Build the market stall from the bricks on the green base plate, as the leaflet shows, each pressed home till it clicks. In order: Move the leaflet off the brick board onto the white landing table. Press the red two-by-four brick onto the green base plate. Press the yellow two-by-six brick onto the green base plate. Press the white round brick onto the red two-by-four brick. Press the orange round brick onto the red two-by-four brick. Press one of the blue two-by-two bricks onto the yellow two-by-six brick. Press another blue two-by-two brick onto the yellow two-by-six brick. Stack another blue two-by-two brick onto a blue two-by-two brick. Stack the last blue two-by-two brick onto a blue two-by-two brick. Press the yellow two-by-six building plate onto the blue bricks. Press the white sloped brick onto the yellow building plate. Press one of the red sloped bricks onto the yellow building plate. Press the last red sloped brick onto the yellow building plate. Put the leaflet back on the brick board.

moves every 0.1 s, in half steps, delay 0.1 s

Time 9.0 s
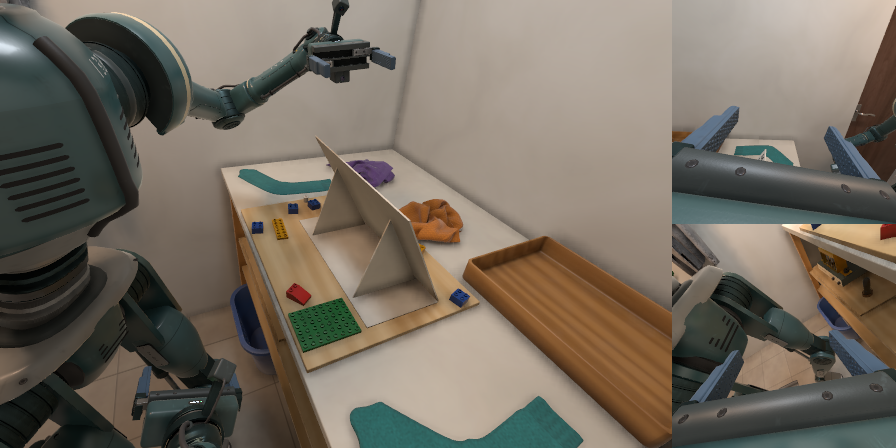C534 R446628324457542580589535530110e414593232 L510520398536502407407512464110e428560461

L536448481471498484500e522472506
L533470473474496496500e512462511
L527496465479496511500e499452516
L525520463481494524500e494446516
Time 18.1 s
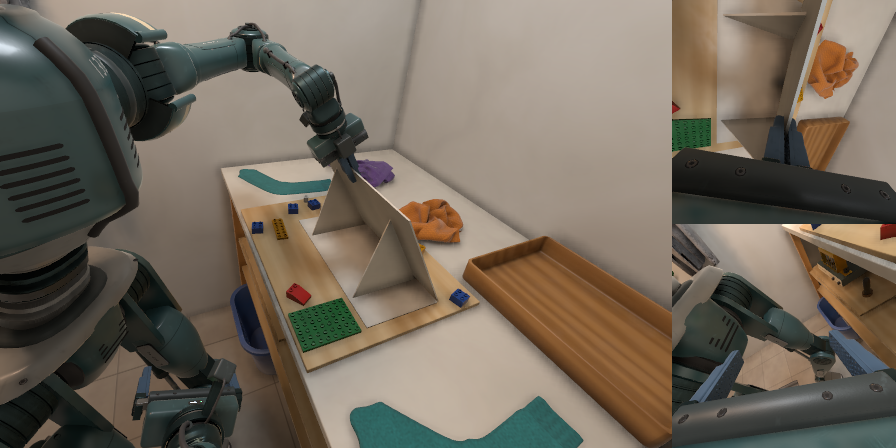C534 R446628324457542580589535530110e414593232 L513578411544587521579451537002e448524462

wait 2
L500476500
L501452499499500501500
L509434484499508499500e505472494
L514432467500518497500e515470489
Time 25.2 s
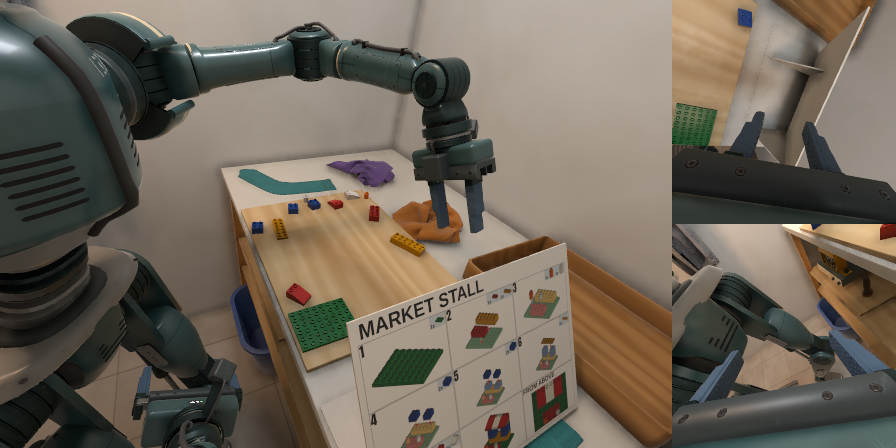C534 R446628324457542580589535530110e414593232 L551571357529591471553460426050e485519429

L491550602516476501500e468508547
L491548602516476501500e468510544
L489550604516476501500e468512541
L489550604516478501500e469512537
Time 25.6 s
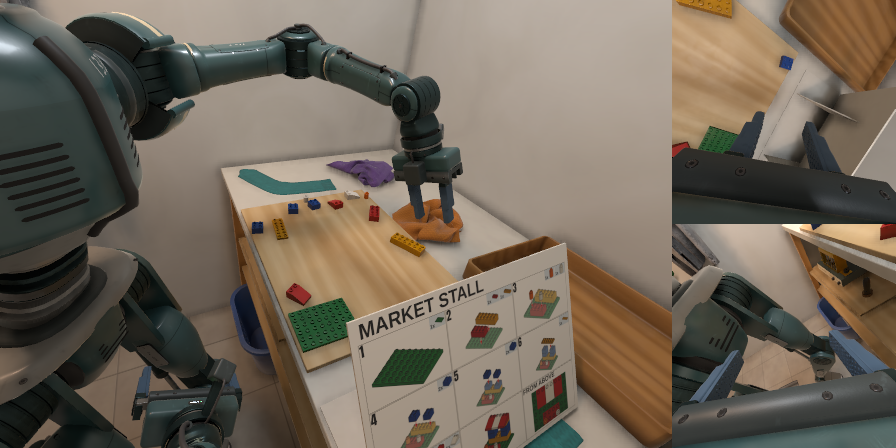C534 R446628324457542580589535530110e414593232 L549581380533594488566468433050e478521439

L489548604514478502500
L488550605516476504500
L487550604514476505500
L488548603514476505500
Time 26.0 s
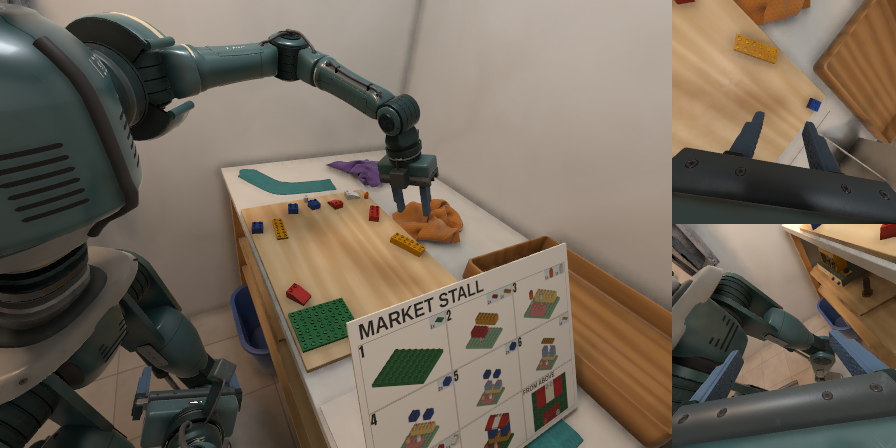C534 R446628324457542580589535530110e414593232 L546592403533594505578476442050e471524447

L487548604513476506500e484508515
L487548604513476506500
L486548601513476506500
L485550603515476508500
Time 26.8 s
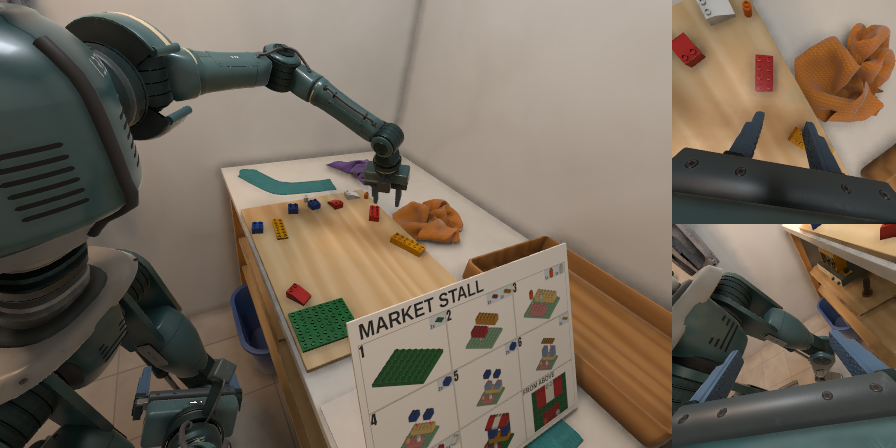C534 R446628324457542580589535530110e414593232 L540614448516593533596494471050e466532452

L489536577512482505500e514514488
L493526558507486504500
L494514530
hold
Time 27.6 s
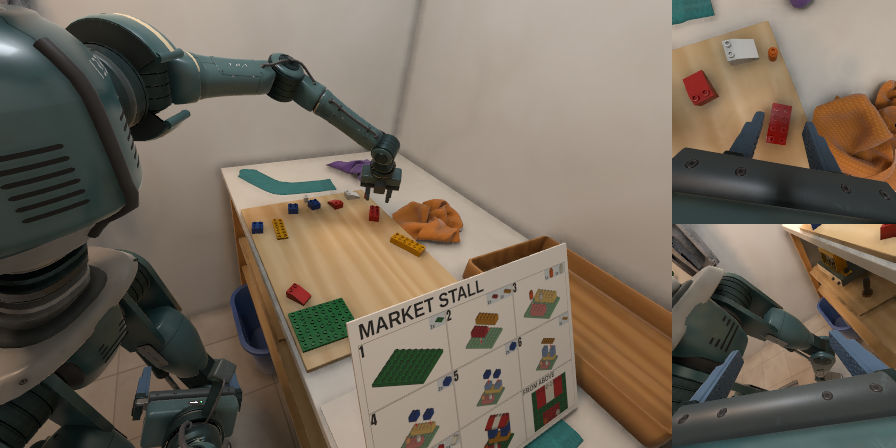C534 R446628324457542580589535530110e414593232 L537622467507590543599500485050e468536450

L499540499500494500500
L499546499
L499542499499498501500
L497534500
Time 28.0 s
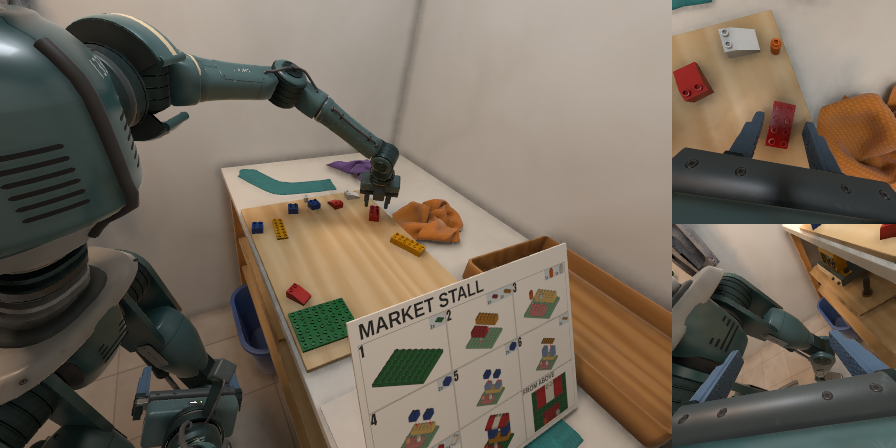C534 R447628324457542580589535530110e414593232 L537629466505590543599500488050e470539447

L499524499500498500500
L500512500
hold
hold
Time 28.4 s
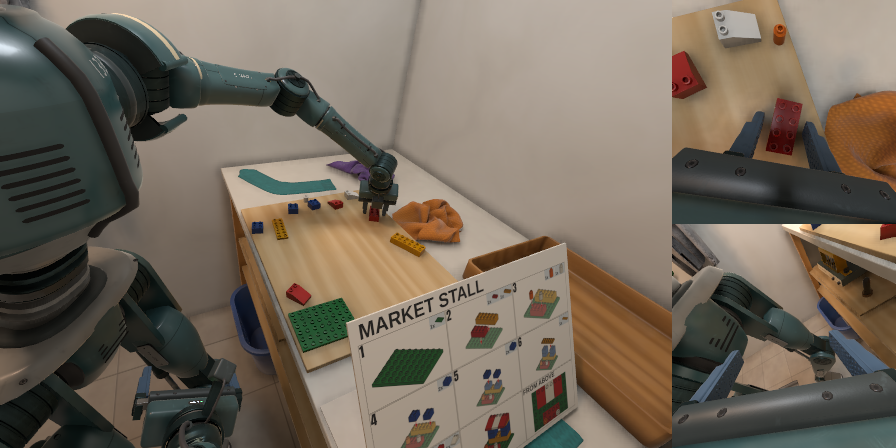C534 R446628324457542580589535530110e414593232 L536634466505590543599500489050e471543445

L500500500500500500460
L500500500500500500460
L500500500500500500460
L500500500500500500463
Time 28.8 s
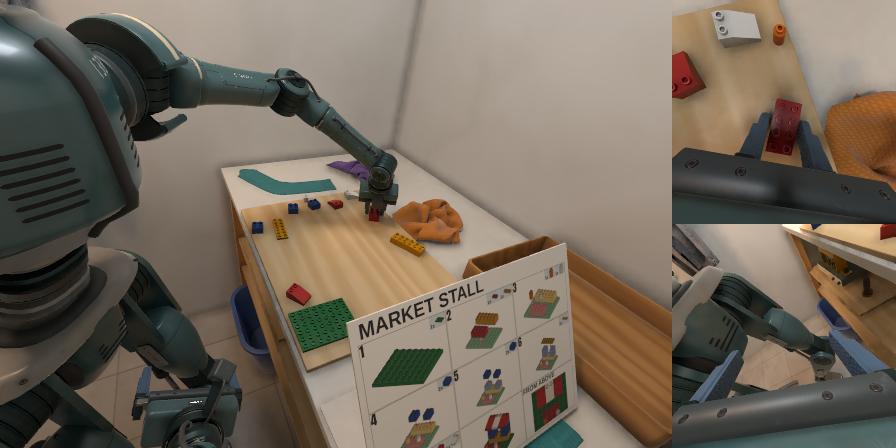C534 R446628324457542580589535530110e414593232 L536634466505590543599500489032e471543445

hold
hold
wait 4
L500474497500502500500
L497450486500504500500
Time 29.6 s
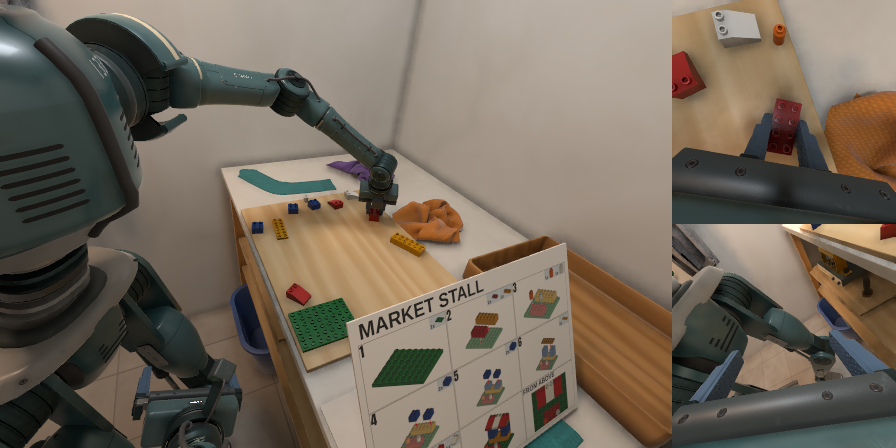C534 R446628324457542580589535530110e414593232 L536634466505590543599500489030e471543445

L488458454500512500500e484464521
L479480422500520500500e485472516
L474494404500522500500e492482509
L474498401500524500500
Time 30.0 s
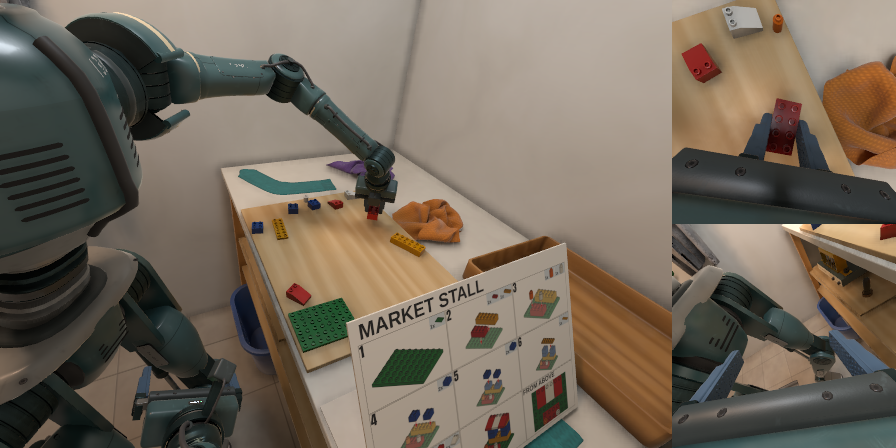C534 R446628324457542580589535530110e414593232 L533626454510590542598500478031e468536450

L473500402499524501500
L474500404499524501500
L475500399500526500500
L474500398500526500500e523496480
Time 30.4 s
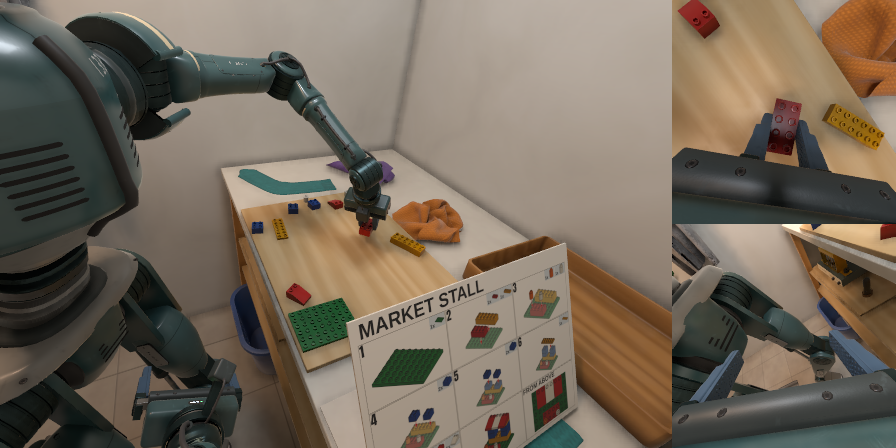C534 R446628324457542580589535530110e414593232 L527626432518590540592500460030e468535450

L474500401501524501500
L473500402500524503500
L473500402499524501500
L473502402500524500500
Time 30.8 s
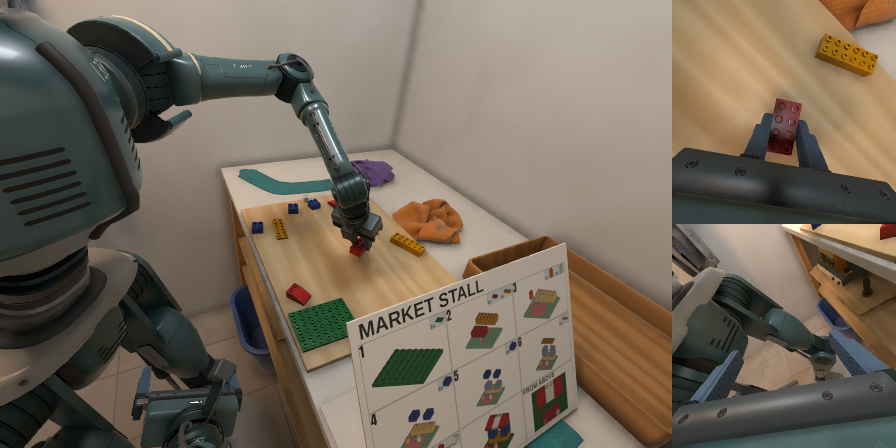C534 R446628324457542580589535530110e414594231 L522626410524590536582500443030e474535445

L474500401500524500500
L474500398500524500500
L474500398499526501500e537506444
L473500399499526501500e537504439
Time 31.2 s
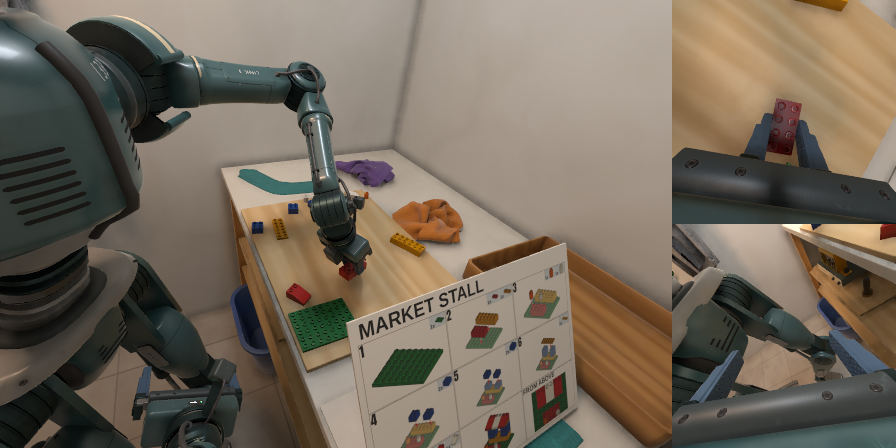C534 R446628324457542580589535530110e414594231 L516626388531590531570500429030e481537435

L473500399500524500500
L471500401500524500500
L474498404500524500500
L474500409500522500500
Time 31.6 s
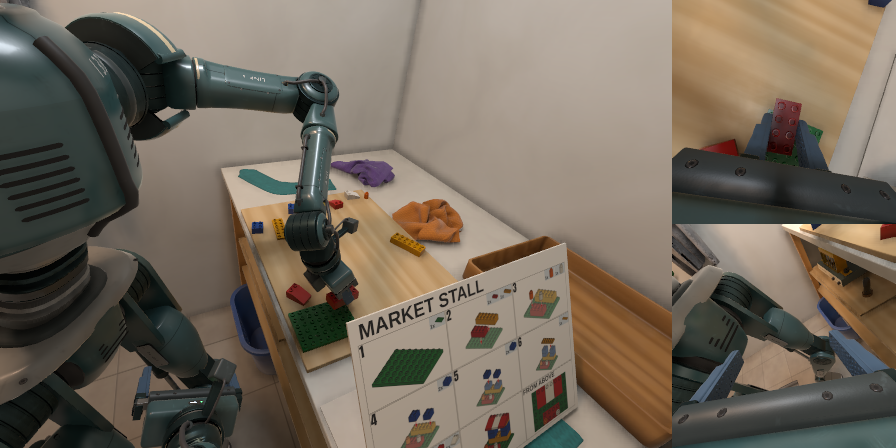C534 R446628324457542580589535530110e414593232 L510625366536590524556500417030e489539421

L479500422500520500500
L483500436500516500500
L491500465499508501500
hold
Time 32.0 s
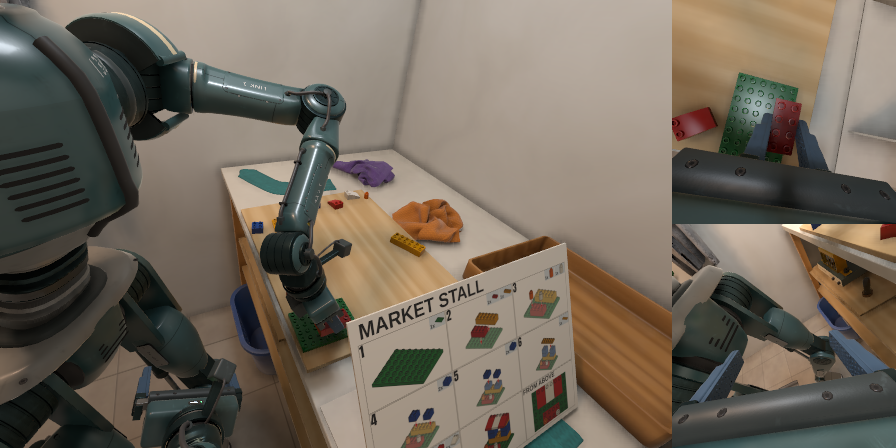C534 R446628324457542580589535530110e414593232 L506625350539590519544500410030e493542407

L500500500499500499500
hold
hold
L499512507501502501500
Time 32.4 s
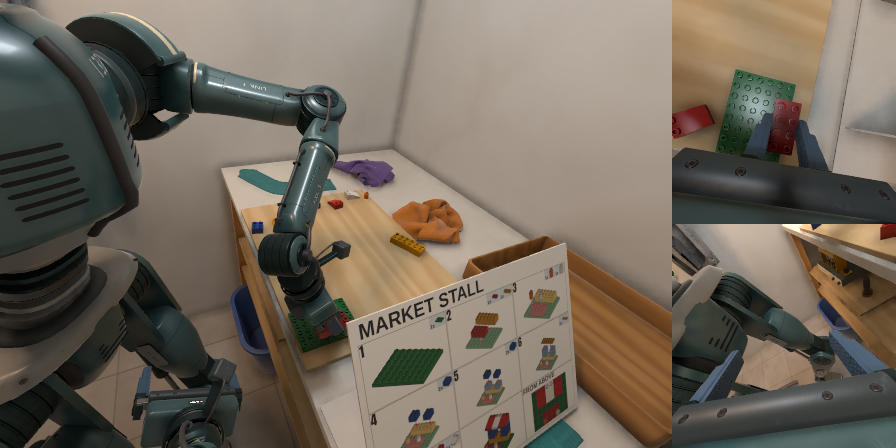C534 R446628324457542580589535530110e414593232 L506625350539590519544500410030e493542407

L499522513501504501500
L500524508
L500520503
L500512500
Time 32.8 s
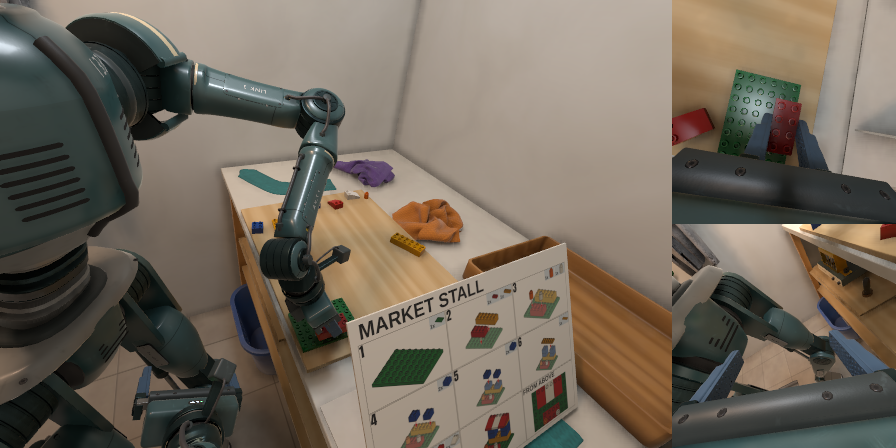C534 R446628324457542580589535530110e414593232 L505629352539590519542501409030e492544407

hold
hold
L500502500
L500506500
L501506501499500499500
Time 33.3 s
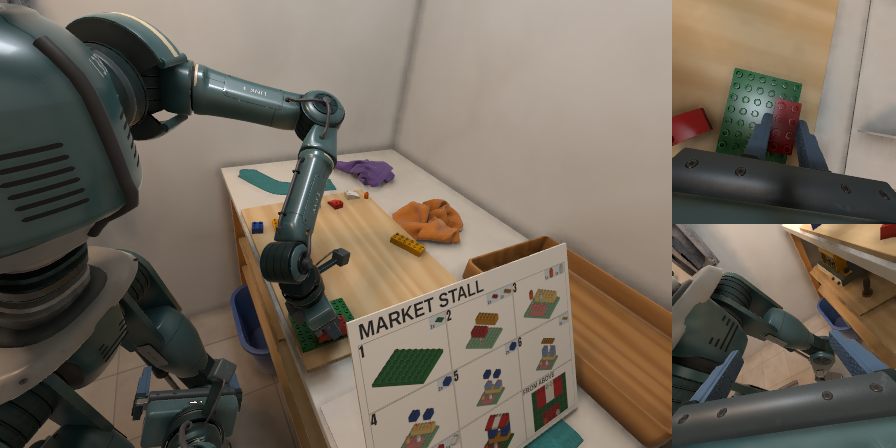C534 R446628324457542580589535530110e414593232 L505630352539590519542500409030e492545407

hold
L499502501
L496502502
L497500497
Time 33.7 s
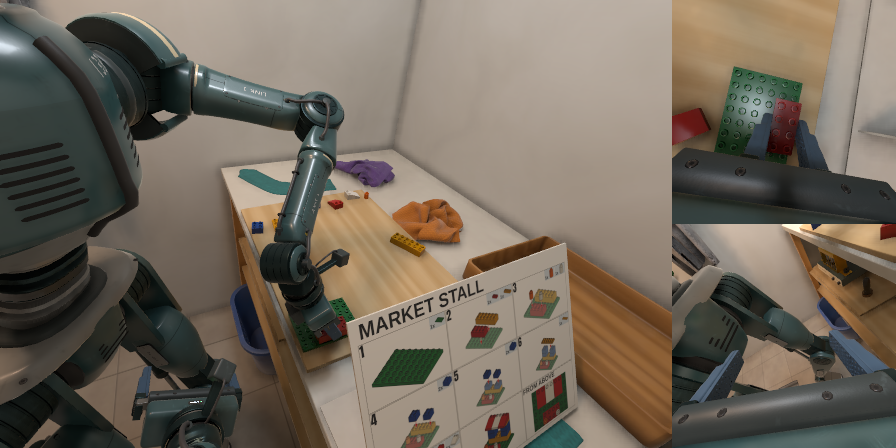C534 R446628324457542580589535530110e414593232 L505631352539590518542499409030e492546408

L500500494
L501500496
L501500501
L502506504
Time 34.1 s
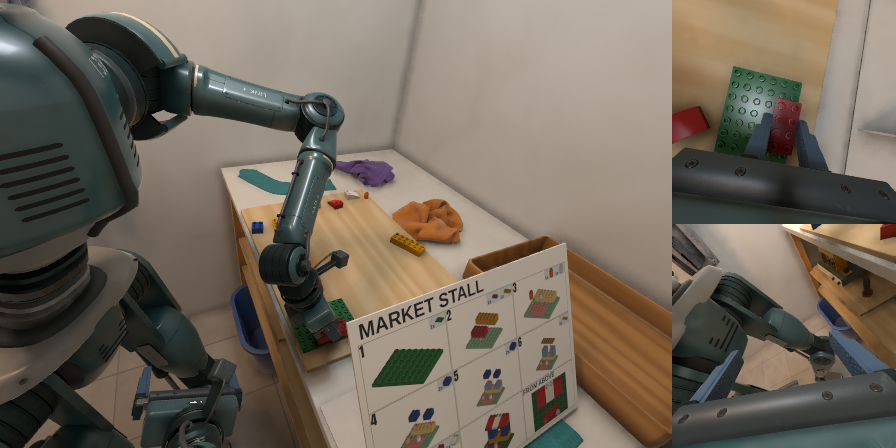C534 R446628324457542580589535530110e414593232 L505631351539590518542500409030e492546407

L500512503e501498499
L500520503500500503500
L500528503499500504500
L500532503497500506500
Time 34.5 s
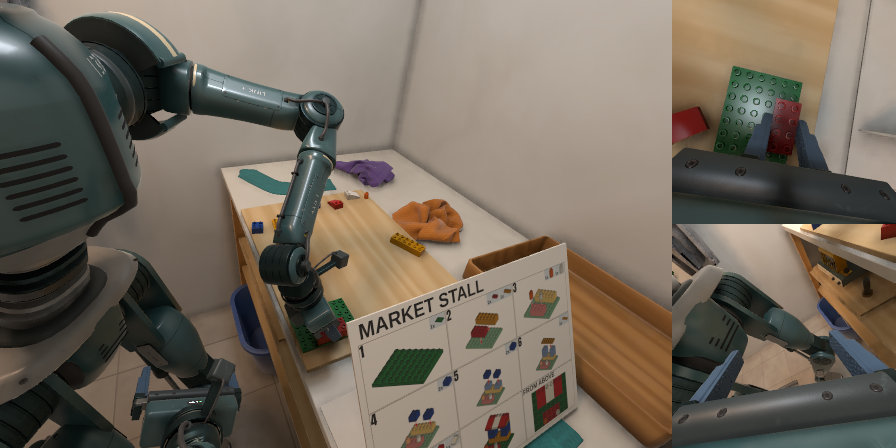C534 R446628324457542580589535530110e414593232 L505632351539590518542500409030e492545407

L500532503
L500532503500500503500
L500532503501500501500
L500532503501500499500
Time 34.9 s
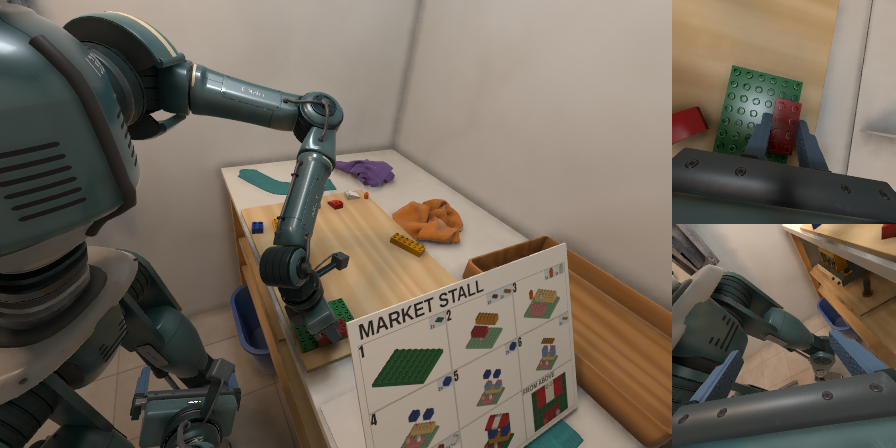C534 R446628324457542580589535530110e414593232 L505632351539590519542500409030e492546406

L500532503499500499500
L500532503496500502500
L500532503495500506500
hold
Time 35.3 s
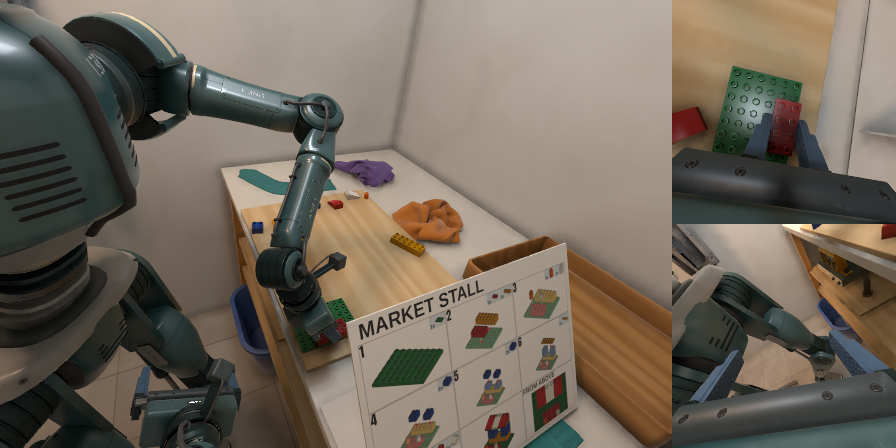C534 R446628324457542580589535530110e414593232 L505632351542589519542500409030e492546405

L500530503497500506500
L500518503
L500506503
L500502503497500506500
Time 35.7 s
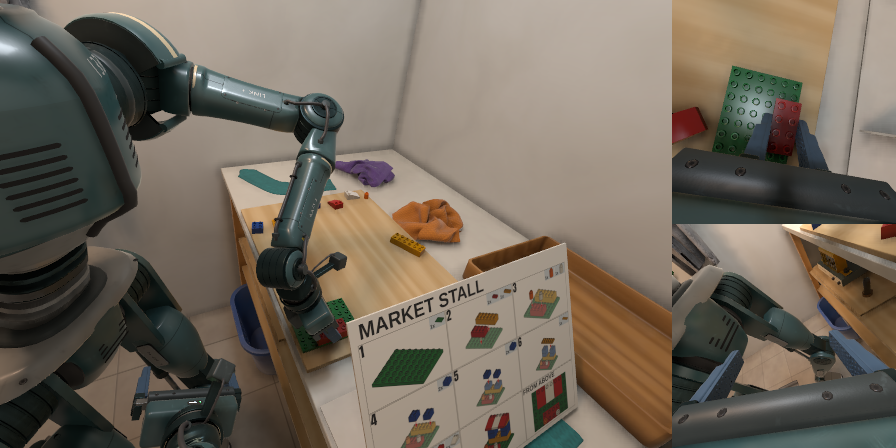C534 R446628324457542580589535530110e414593232 L505632351541589519542500409030e492546406

hold
hold
hold
L500504503499500501540
L500504503499500501540
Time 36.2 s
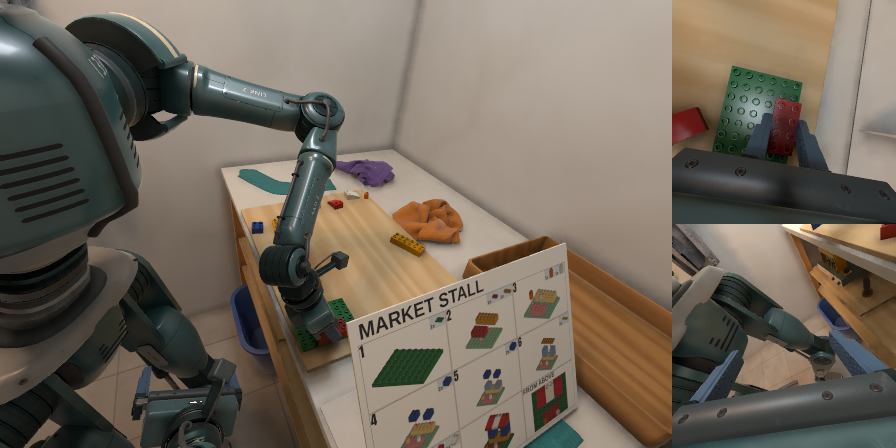C534 R446628324457542580589535530110e414593232 L505632351540590518542500409030e492546406

L500504503500500503540
L500502500500500500540
L500500497500500500540
L499500499500500500540
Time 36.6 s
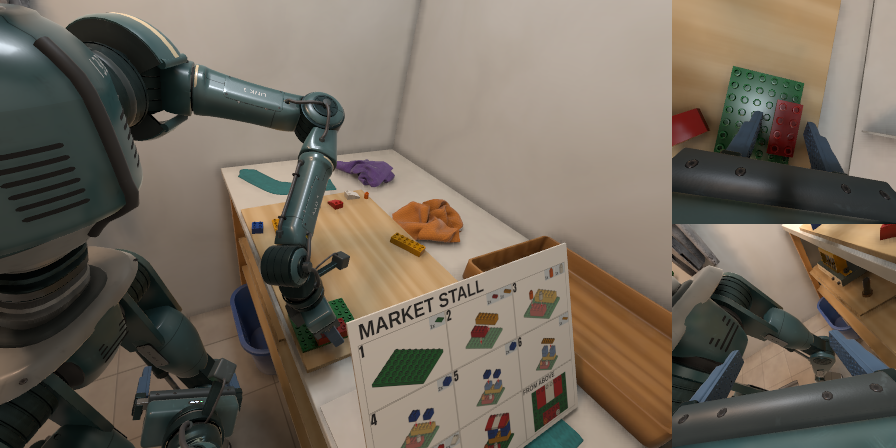C534 R446628324457542580589535530110e414593232 L506633352539590518542500409058e492546407

L500500500500500500540
L500502500500500500534
hold
L500500500
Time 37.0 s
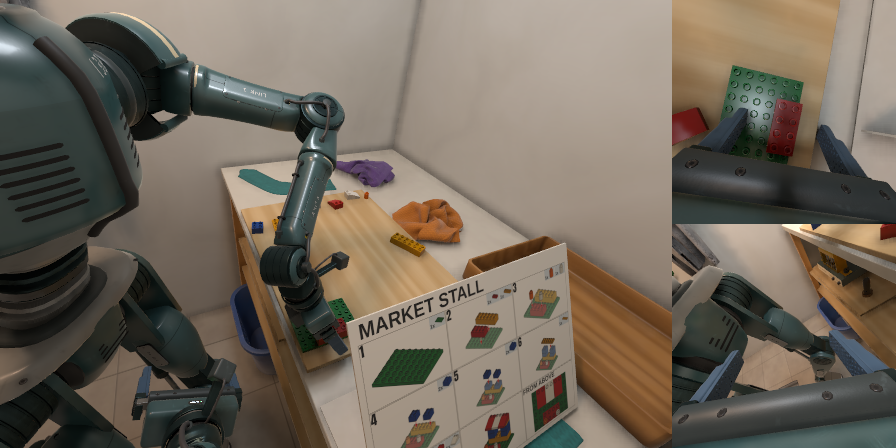C534 R446628324457542580589535530110e414593232 L505633352539590518542500409094e492546407

hold
hold
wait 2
L501496501
L505472507500498500500
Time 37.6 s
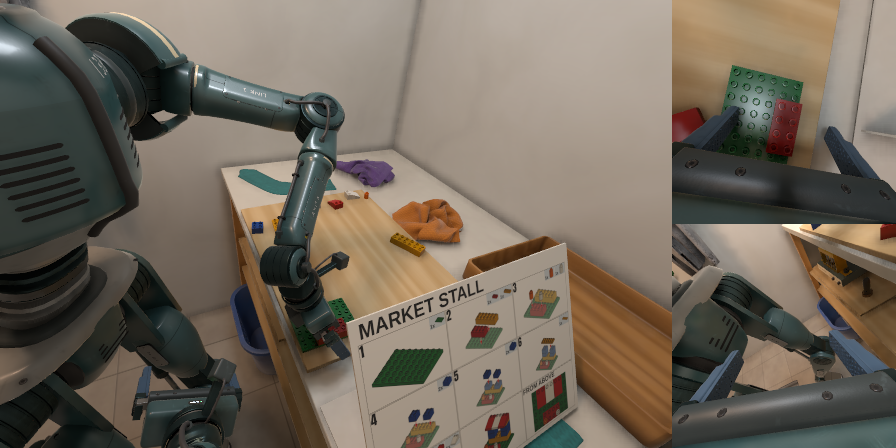C534 R446628324457542580589535530110e414593232 L505633352539590518542500409110e492546407

L512452516500496500500
L532462545500492500500
L552484577500488500500
L564496590500484500500
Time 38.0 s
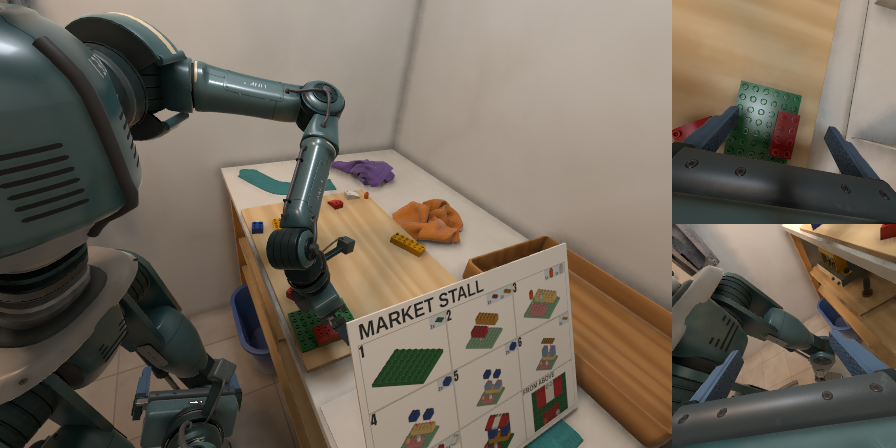C534 R446628324457542580589535530110e414593232 L509625356539590519545500411110e492541412

L565498592499484501500e477478561
L564496590500484500500
L562496592500484500500
L562498592500484500500
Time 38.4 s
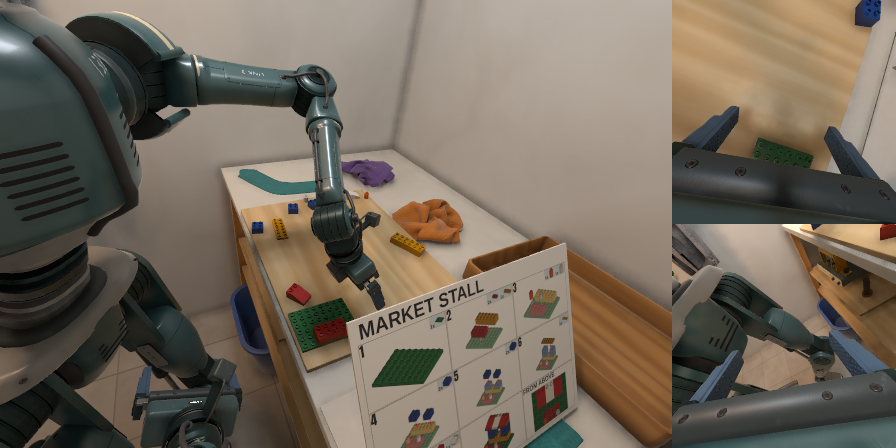C534 R446628324457542580589535530110e414593232 L523625376535591524555500417110e487536426

L565498592500484500500
L562498589500486500500
L562498592500486500500e488494519
L562498592501484499500
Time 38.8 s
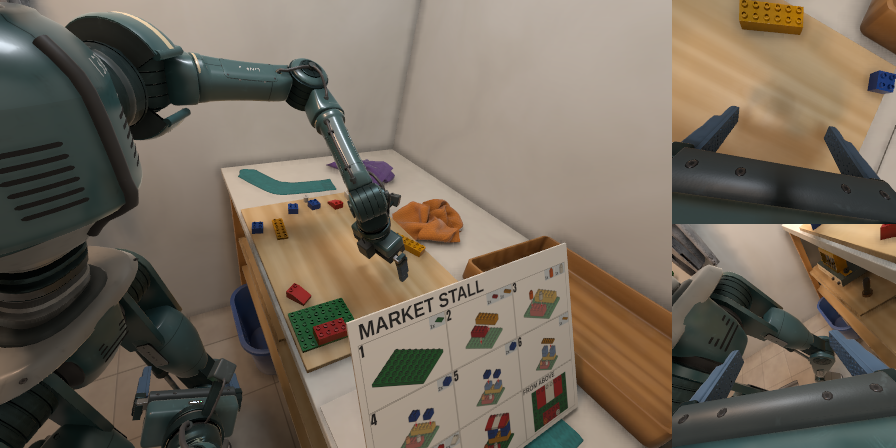C534 R446628324457542580589535530110e414593232 L537624396532591527565500424110e482535434

L564496590501484499500
L559496586500484500500
L558498585500484500500
L549500571500488500500
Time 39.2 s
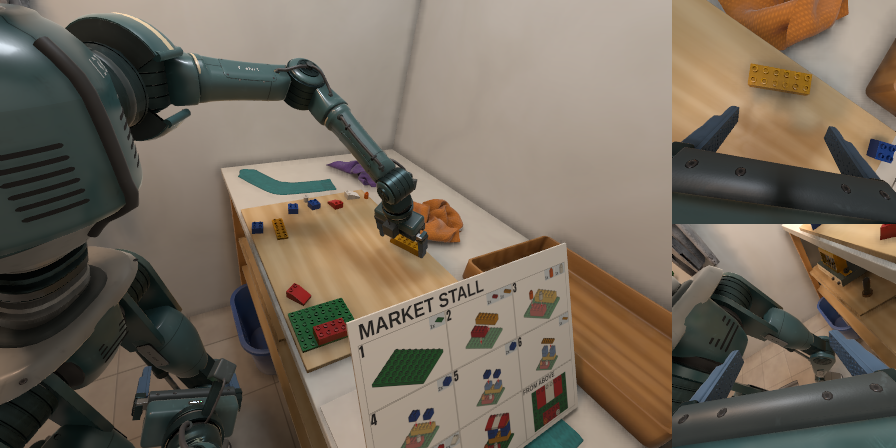C534 R446628324457542580589535530110e414593232 L550624416528591531574501432110e481536435

L538498556501492499500
L523498531501494499500
hold
L500500500
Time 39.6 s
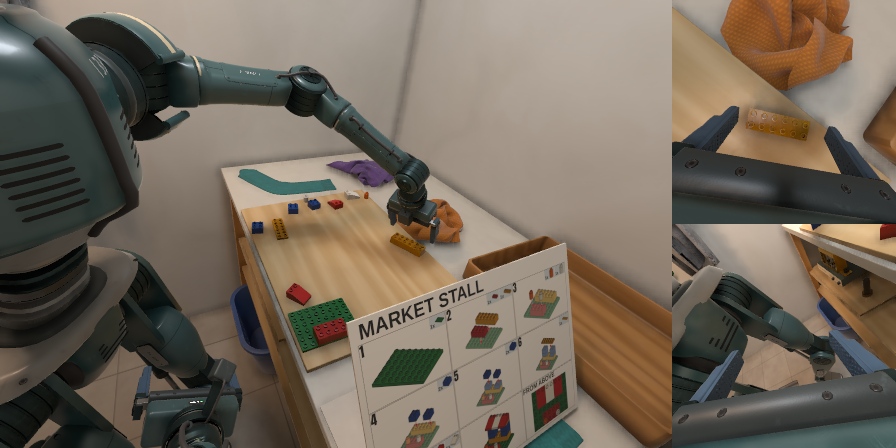C534 R446628324457542580589535530110e414593232 L559624429526591533578501438110e482539433

hold
L499504501
L494526500500502500500
L489548501499504499500e501516496
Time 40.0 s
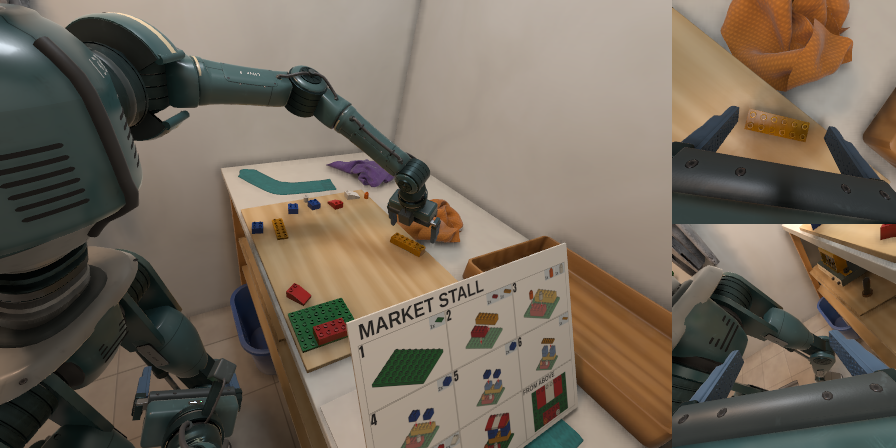C534 R446628324457542580589535530110e414593232 L559624429526591534579501438110e482539433

L493550499
L499538499
L500522500
hold
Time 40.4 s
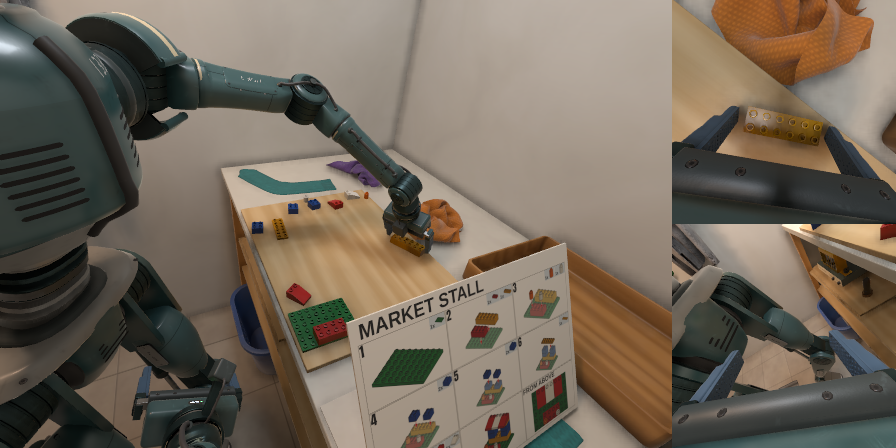C534 R446628324457542580589535530110e414593232 L557634429527591532577500437110e483543431

hold
hold
L500500500500502500460
L500500500500502500460
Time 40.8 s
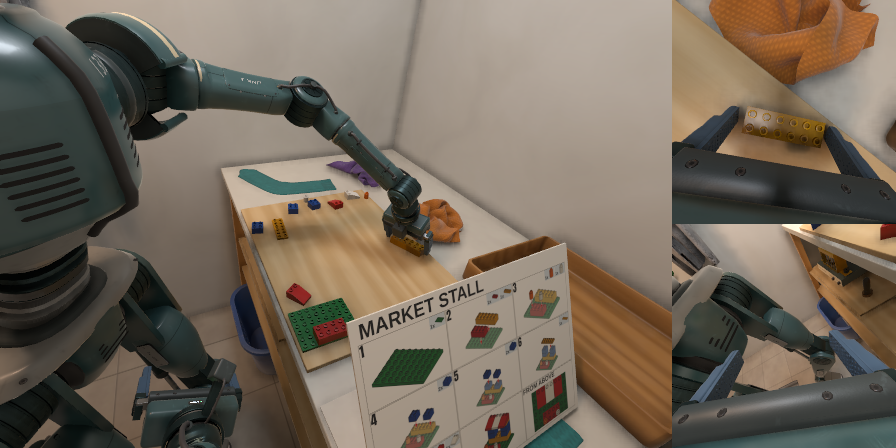C534 R446628324457542580589535530110e414593232 L557635429527591532577500437110e483544431

L500500500500500500460
L500500500500498500460
L500500500500500500490
L500500500500500500490
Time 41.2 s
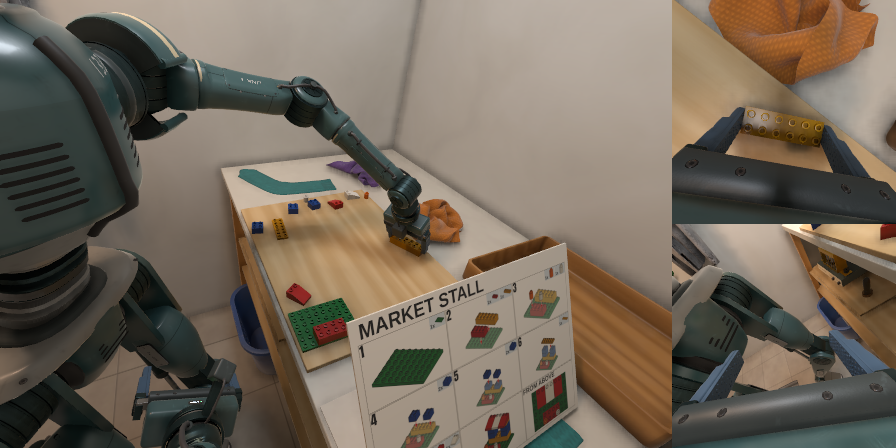C534 R446628324457542580589535530110e414593232 L557635429527591532577500436094e483544431

L500500500500500500490
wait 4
L497472497500502500500
L491448489500510500500
L470456465501532501500
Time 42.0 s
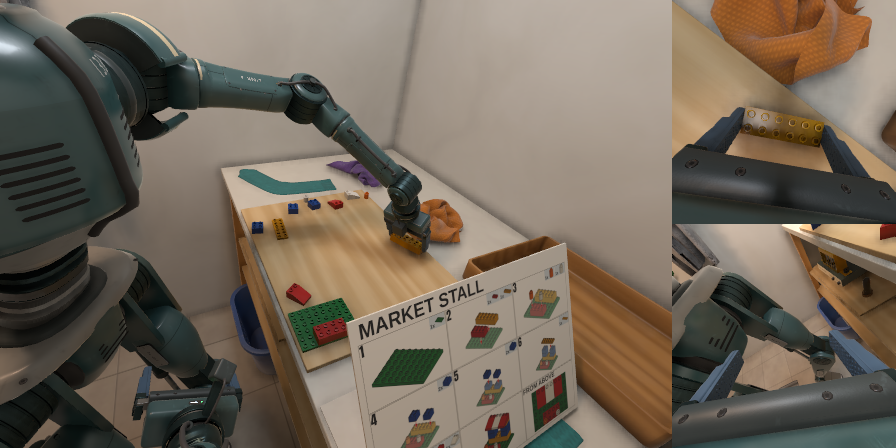C534 R447628324457542580589535530110e414593232 L557631428528591532576500435094e482542432

L446480437503556500500
L436494425501568499500
L434496421500570500500e468478538
L434498421499568501500
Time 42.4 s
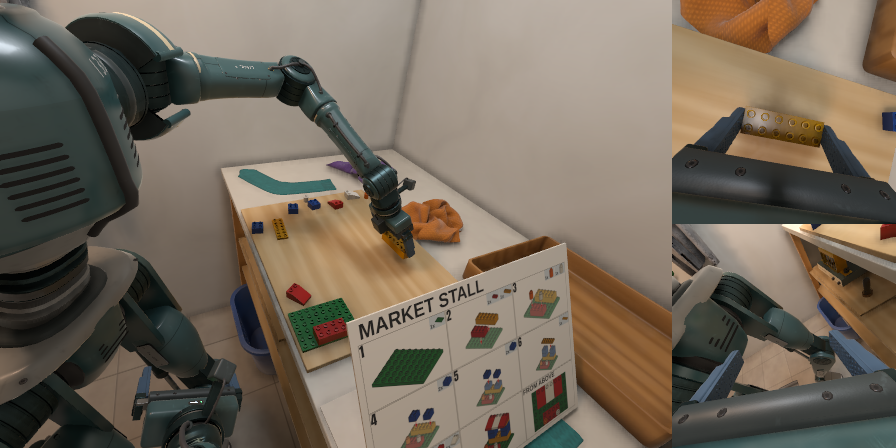C534 R446628324457542580589535530110e414593232 L545626415539590518542500409094e475536443

L433500422499568501500
L430500423501570501500
L430498423500570500500e478508518
L430498423500568500500
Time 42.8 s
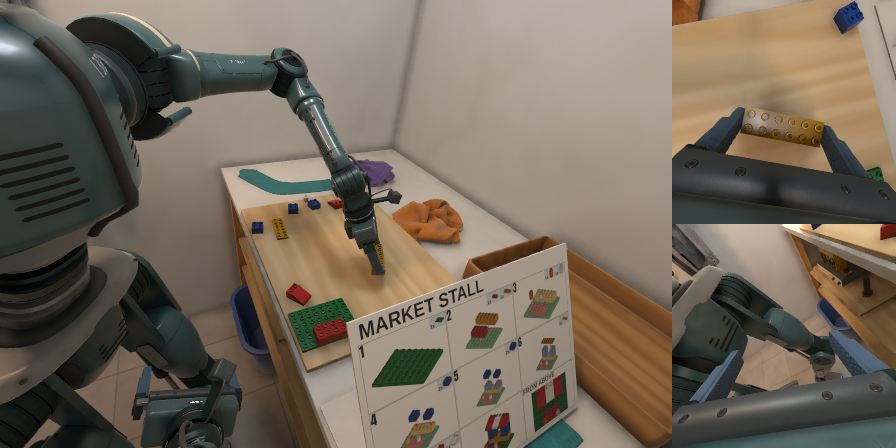C534 R446628324457542580589535530110e414593232 L530625397542591496490500400094e470533448

L428500424500568500500
L428500424500568500500e496506502
L428500424500568500500e501506499
L429500427500568500500
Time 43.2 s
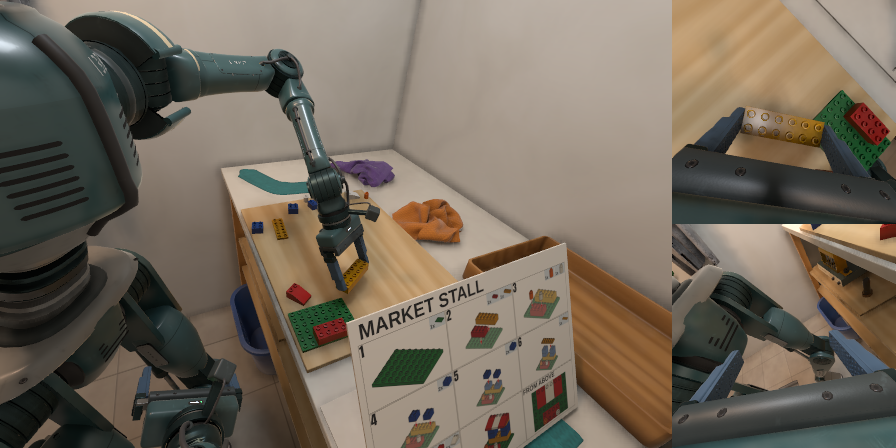C534 R447628324457542580589535530110e414593232 L514625381534591476442500419094e467534450

L432498430500564500500
L441498441500554500500
L454498455500542500500
L473500473501524501500
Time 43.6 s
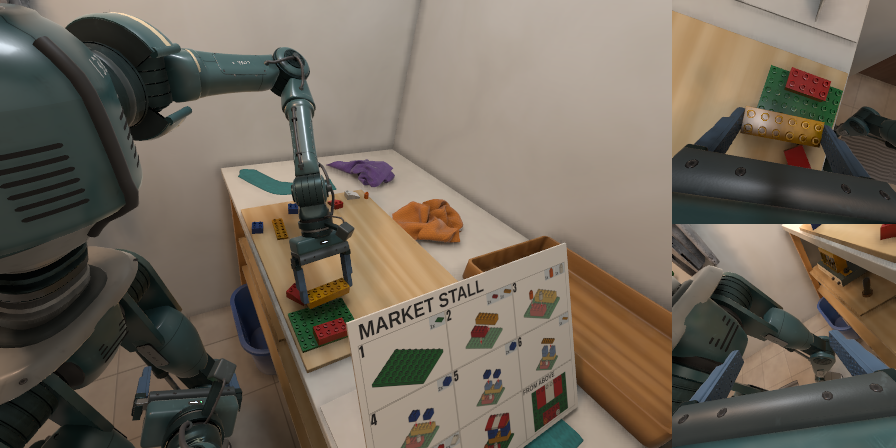C534 R446628324457542580589535530110e414593232 L500625367520591463412500452094e471533447

hold
L500500500500500500500
hold
hold
